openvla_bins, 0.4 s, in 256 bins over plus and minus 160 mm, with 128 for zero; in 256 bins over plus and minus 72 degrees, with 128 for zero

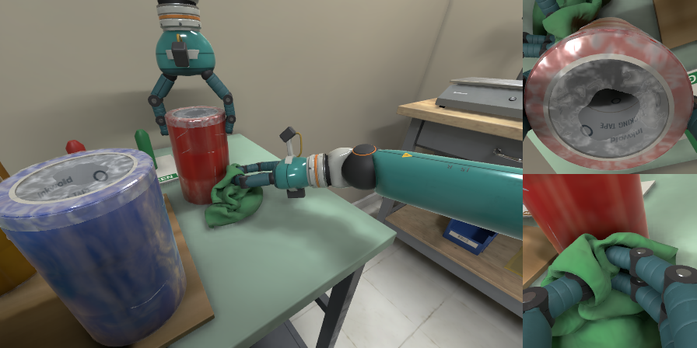R -48 7 431, -91 8 40, 37 -23 90, 0, tips 0 -10 144, 12 5 145, -12 5 145. L -120 -91 395, 1 87 50, -99 9 -13, 98, tips 0 58 145, 12 -57 146, -12 -57 146. Base. Head -2 30. Camera 265, 0 -87 -50

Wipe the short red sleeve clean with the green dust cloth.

127 137 133 128 128 128 0 128 128 128 128 128 128 128 128 128 128 128 128 127 85 103 167 128 128 128 128 128 128 128 128 128 128 128 128 128 128
